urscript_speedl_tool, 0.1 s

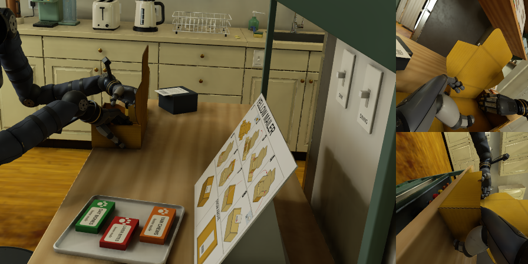R -203 543 1319, 65 76 5, -2 -5 100, 28, tips 15 25 124, 21 68 125, 4 68 125, -12 68 121, -28 71 109. L -228 487 1526, -3 23 -97, -99 9 5, 63, tips 17 -8 125, 24 -85 125, 6 -86 125, -10 -41 66, -21 -40 59. Base. Camera 1425, 2 35 94, 100 -5 0

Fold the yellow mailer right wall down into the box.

speedl(in_tool([-0.041, 0.002, -0.043, 0.00, 0.00, 0.00]), a=5) # right
rq_move(182) # right
set_thumb([0.000, 0.000, 0.000]) # right
set_index([0.000, 0.000, 0.000]) # right
set_middle([0.000, 0.000, 0.000]) # right
set_ring([0.000, 0.000, 0.000]) # right
set_little([0.000, 0.000, 0.000]) # right
speedl(in_tool([0.000, 0.000, 0.000, 0.00, 0.00, 0.00]), a=5) # left
rq_move(88) # left
set_thumb([-0.005, 0.010, 0.004]) # left
set_index([0.000, 0.000, 0.000]) # left
set_middle([0.000, 0.010, 0.002]) # left
set_ring([0.000, 0.000, 0.000]) # left
set_little([0.000, 0.000, 0.000]) # left
set_base([0.000, 0.000, 0.00])
